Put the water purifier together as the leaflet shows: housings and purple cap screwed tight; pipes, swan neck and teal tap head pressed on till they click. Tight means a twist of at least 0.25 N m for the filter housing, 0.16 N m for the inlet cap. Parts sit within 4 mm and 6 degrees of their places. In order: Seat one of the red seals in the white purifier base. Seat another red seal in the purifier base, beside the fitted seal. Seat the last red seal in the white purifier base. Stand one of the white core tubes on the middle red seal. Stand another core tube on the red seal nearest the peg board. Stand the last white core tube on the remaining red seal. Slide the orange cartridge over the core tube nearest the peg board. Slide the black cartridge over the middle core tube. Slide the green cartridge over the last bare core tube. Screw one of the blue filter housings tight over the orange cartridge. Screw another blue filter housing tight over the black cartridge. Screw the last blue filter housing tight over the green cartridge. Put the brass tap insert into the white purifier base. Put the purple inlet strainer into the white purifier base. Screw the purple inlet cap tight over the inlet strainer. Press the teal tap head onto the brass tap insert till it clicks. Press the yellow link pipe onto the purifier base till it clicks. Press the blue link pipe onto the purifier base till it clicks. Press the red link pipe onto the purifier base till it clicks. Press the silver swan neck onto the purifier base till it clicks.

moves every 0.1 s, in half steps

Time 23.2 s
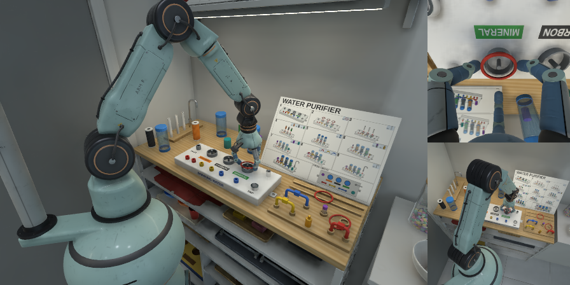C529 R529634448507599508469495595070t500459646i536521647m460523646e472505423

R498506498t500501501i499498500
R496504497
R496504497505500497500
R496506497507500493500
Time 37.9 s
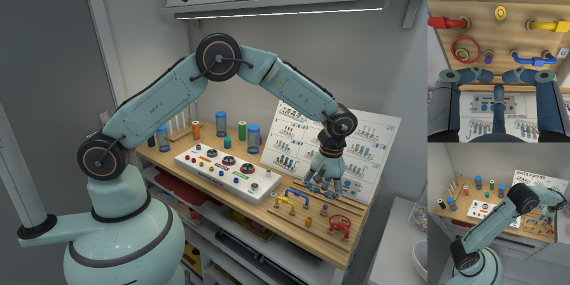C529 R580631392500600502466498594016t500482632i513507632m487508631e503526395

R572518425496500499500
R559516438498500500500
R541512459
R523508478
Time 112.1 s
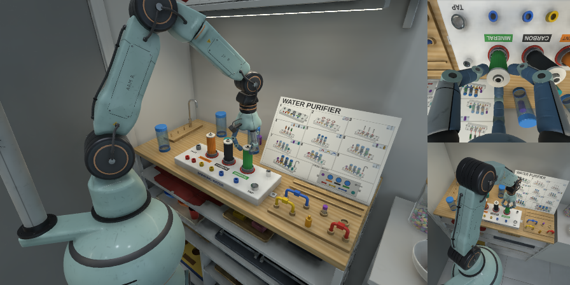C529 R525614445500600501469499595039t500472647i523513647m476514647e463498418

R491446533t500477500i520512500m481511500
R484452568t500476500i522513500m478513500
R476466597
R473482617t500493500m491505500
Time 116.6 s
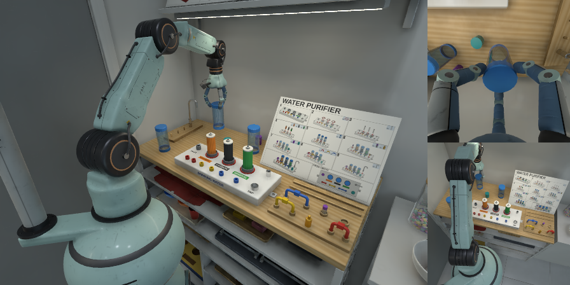C529 R499598520500600501469499595051t500469646i530518646m471517646e455513448

R480430396
R478434394
R480444388
R479458390
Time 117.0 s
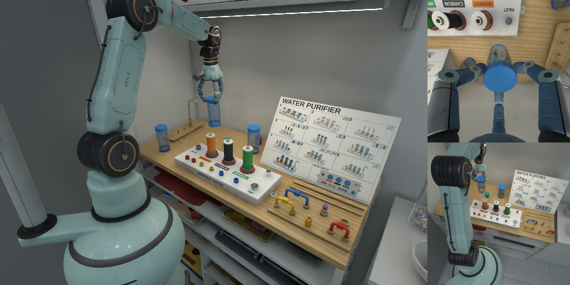C529 R495584497500600501469499595051t500469646i530518646m471517646e445496428

R481476402
R482490415
R489502443
R494504468
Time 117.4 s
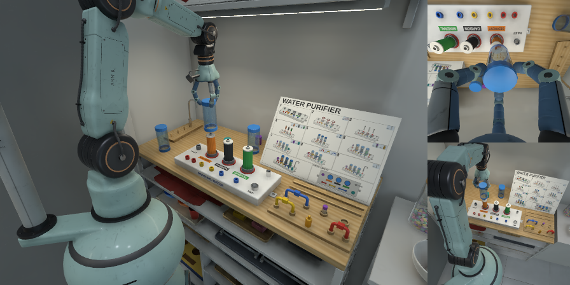C529 R491581479500600501469499595051t500469646i530518646m471517646e437490415

R497502485
hold
R500500500
hold
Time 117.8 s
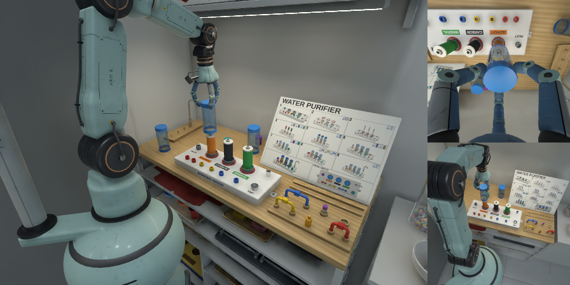C529 R490581477500600500469500595051t500469646i530518646m471517646e437490414

R502502500
R502508498
R501516496
R500530498
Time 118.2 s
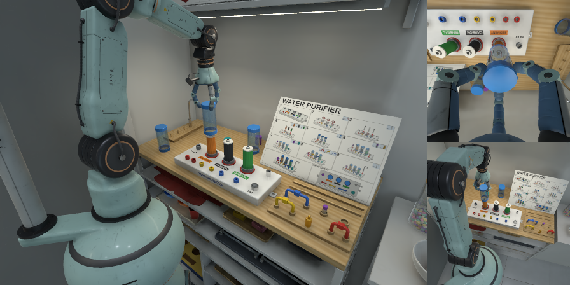C529 R491583476500600500469500595051t500469646i530518646m471517646e437490414

R500544500
R500556500
R500562500
R500556500
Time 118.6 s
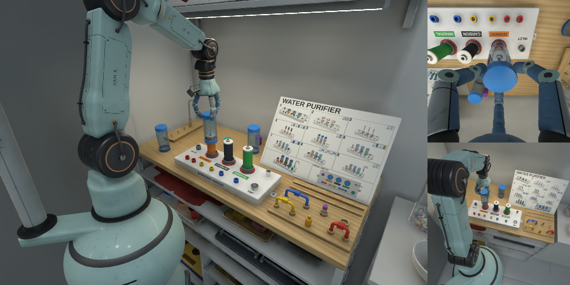C529 R491595476500600500469500595051t500469646i530518646m471517646e440491418

R500544500
R500528500
R500512500
R500504500
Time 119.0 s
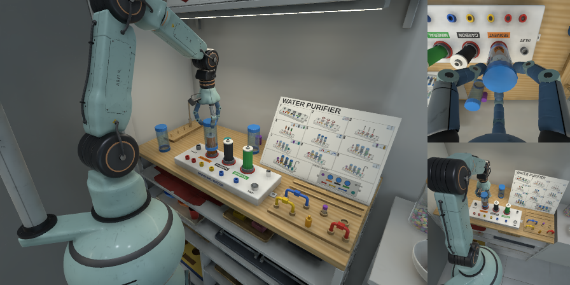C529 R491601476500600500469500595051t500469646i530518646m471517646e442492420

hold
hold
hold
R500504500
R498512500i471485487m526484488
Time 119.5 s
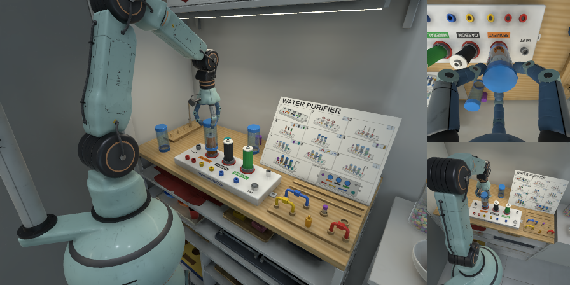C529 R491602476500600500469500595051t500469646i530518646m471517646e442493421

R498516500
R500518500
R500516500
R500514500
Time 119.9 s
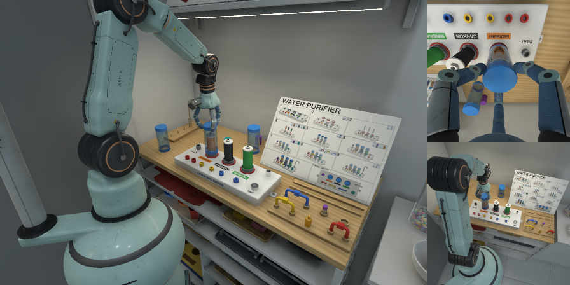C529 R490606476500600500469500595051t500469646i530518646m471517646e443493422

R500510500
R500506500
Ri474484487m529486487
R498502500
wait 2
R500500500
hold
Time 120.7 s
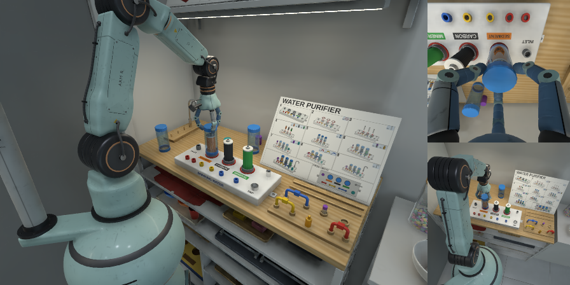C529 R491607476500600500469500595051t500468646i529518646m470516646e444494423

hold
hold
Rm529487487
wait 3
R498500500500510500500
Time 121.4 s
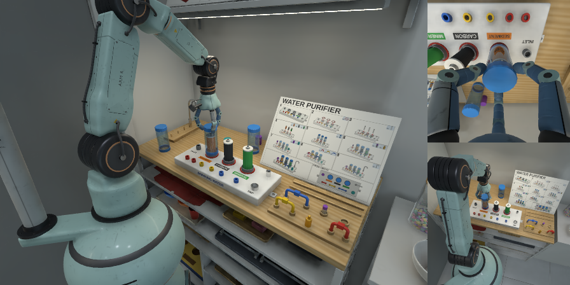C529 R491607476500600500469500595051t500469646i529518646m470517646e444494423

R498502500500522500500t500520492i475484488m527488488
R498502500500538500500
R496502499500556500500
R496502499500582500500
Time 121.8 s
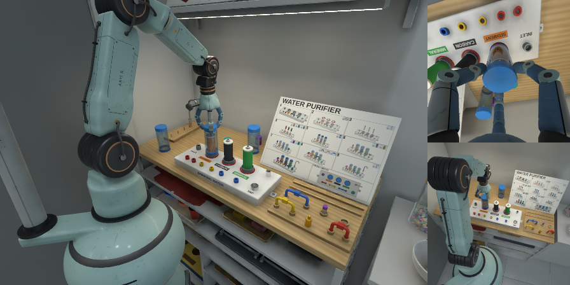C529 R491607476500600500497500600051t500469646i530517646m471518646e443494423

R496502501500602502500
R496502501500614502500
R498502502500616500500
R498502502502614500500
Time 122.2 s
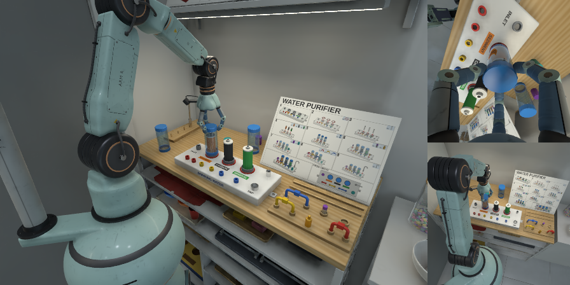C529 R490607476500600500571500570051t500469646i530517646m471518646e443494423

R498502502502614500500i473485487m526486488
R500502502500614502500
R500502502502614502500
R500502502502616500500t500521492i471485487m526485488
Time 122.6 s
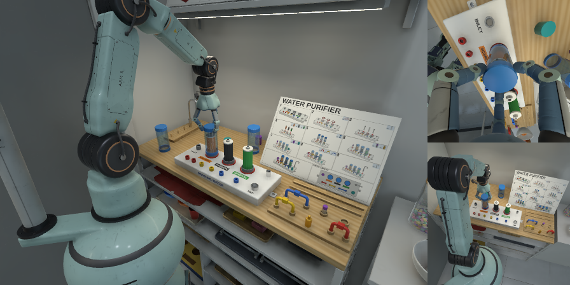C529 R490608476500600500600500492051t500469646i530517646m471518646e443494423

R500502502500614500500
R502502502500614500500
R502502500502614500500
R502502500502614500500
